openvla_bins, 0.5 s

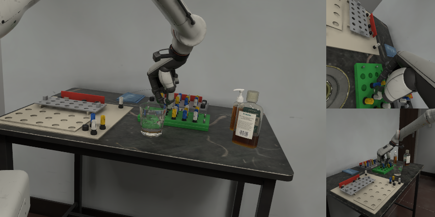R 7 -16 1041, 13 91 38, -61 -23 76, 1, tips 21 49 176, 23 80 178, 9 62 99, -14 58 88, -31 57 80. Base. Camera 1078, 9 -96 -27

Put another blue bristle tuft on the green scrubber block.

127 130 126 138 131 127 0 128 128 128 128 128 128 128 128 128 128 128 128 128 128 128 128 128 128
